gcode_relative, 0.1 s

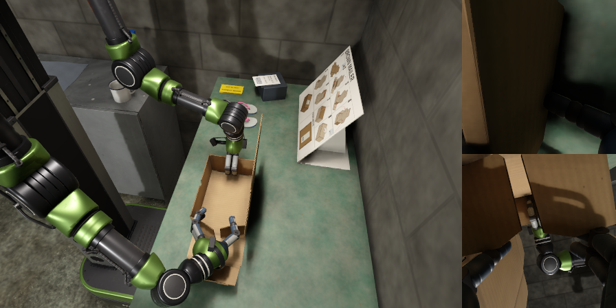R 470 -122 90, -5 97 -23, -99 -2 12, 67, tips 0 -41 145, 12 44 146, -12 43 147. L 473 107 11, 1 -42 -91, 0 91 -42, 5, tips 0 13 124, 12 -10 128, -12 -10 129. Base. Camera 577 -500 804, -12 65 -75, 99 17 0

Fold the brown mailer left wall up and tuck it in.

T1 G91 G1 X0.0 Y0.0 Z0.0 A0.0 B0.0 C0.0 S70.1
T2 G91 G1 X0.7 Y0.3 Z-0.1 A-0.5 B0.4 C0.0 S6.0
T2 M100 (thumb) 0.0 2.3 -0.3
T2 M100 (index) 0.0 -2.1 0.0
T2 M100 (middle) 0.0 -2.1 0.0
